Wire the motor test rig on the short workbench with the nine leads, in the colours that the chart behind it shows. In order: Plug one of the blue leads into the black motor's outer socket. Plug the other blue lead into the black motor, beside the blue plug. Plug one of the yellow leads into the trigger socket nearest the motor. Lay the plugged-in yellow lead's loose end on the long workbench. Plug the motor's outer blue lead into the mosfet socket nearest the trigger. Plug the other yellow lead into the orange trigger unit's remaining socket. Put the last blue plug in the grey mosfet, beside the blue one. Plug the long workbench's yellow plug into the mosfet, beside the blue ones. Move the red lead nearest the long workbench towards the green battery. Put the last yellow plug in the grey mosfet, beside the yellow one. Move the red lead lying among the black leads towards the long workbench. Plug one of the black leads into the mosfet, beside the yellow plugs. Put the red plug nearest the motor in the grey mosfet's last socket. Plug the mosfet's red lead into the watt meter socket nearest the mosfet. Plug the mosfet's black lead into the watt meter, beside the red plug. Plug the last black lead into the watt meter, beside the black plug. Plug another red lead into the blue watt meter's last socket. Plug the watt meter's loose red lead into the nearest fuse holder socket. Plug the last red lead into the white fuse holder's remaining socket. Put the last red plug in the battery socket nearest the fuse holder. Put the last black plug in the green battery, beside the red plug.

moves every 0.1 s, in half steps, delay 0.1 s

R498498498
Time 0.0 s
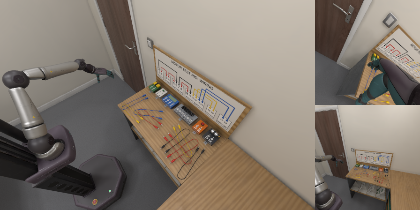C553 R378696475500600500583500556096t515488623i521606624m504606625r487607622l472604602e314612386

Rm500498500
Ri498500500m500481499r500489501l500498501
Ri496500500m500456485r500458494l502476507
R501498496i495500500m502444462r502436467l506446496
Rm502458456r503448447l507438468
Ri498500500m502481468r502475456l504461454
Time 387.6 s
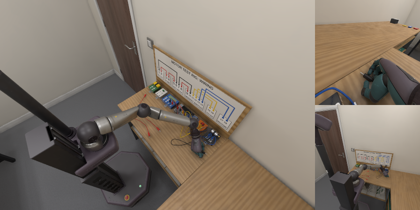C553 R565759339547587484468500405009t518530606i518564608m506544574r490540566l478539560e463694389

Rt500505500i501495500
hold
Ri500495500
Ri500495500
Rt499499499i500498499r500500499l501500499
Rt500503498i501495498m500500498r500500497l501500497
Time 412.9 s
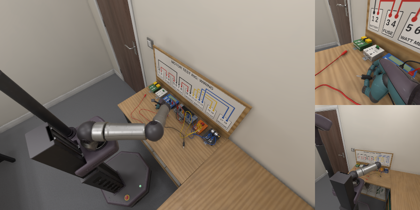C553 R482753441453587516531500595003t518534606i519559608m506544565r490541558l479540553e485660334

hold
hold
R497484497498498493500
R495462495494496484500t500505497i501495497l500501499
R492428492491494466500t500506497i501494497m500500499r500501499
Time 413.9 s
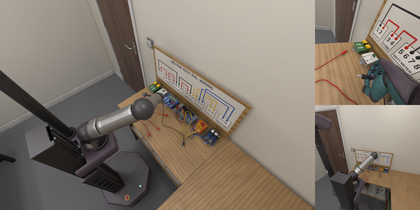C553 R483732439492600502523500597001t518535606i519558607m506544563r490543556l478541551e471618349

R529434514485486427500t501511494m500501500
R536450520487486428500
R543466526489486426500t501512494i503488494e345454659
R550484530490486425500e354494661
R557502532492486423500e368536663
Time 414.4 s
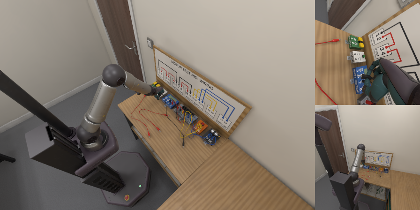C553 R492723443540592495513500599000t517536606i526557607m506545563r490543556l478541551e441601379

R561522533493486421500e382574667
R563540536493484421500e397610665
R562554538494486422500
R556564536495486428500t505510495i494490493
R547566532497488435500
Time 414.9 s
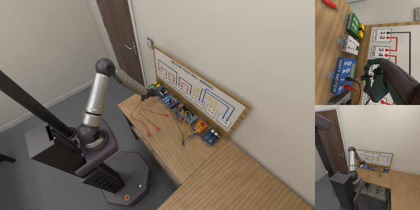C553 R506729451580560498503499600000t515537605i527556607m506545563r490543556l478541551e422620409

R535558522497490449500
R523544513499494465500
R514528504t506511495i494489492
R506516500501498490500t506510496i494490493l500501499
Rt505506498i495493496r500501499
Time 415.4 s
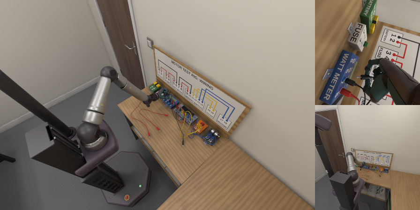C553 R511736455592539501499500600001t518536606i520557608m506545563r490543556l478541551e417639419

Rt502505498i499496498
Rl501500500
hold
Rt499506497
hold
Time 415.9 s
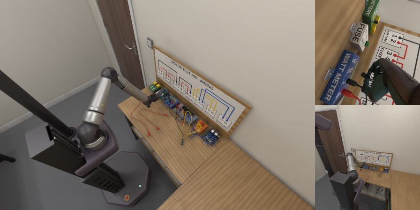C553 R511736455592538502498500600002t520535607i518558608m506545563r490543555l478542551e417640420

hold
hold
R501498496
hold
hold
R499504496497500497500
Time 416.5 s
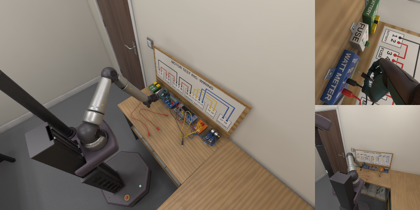C553 R512736455592538502498500600002t519535606i518558608m506545563r490543555l478542551e417640419

R498512493493500494500
R496518493492500492500
R498522493492500492500
R497522495
R497520497
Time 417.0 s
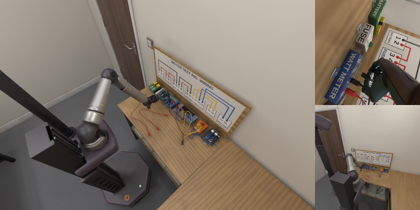C553 R511740454594534500498505600002t519535606i518558608m506545563r490543555l478542551e415645421

R494516498
R490516497
R490512497
R490510497t500506497i501494497
Rt501507496i502493496
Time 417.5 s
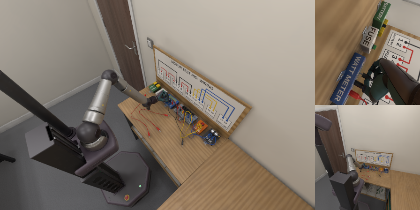C553 R510743454594534500498505600001t518535606i518558608m506545563r490543555l478542551e415647422

R495506496t501509496i501492496
R497504497t502510495i502491495
Rt502511495i502490495
Rt502511494i502489494
hold
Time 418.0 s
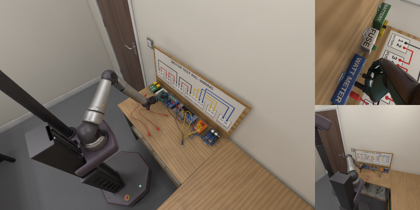C553 R509743454594534500498505600000t518536605i519558608m506545563r490543555l478542551e414647422

Ri502488493
hold
hold
hold
hold
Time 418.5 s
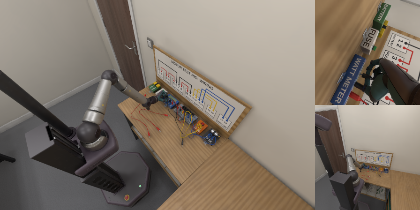C553 R510743455594534500498505600000t518537605i523558608m506545563r490543555l478542551e414648422

hold
hold
R500504492t502516491i499483488r500500501
R500506492t503520488i500480485
R499512489i501479485
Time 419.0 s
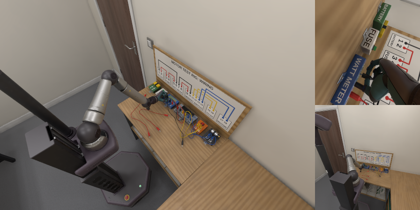C553 R510743454594534500498505600000t518537605i520558607m506545563r490543556l478542551e415648422

R499514489t504520488
R499518489i504480486
R499520489
R499524487
R500528485
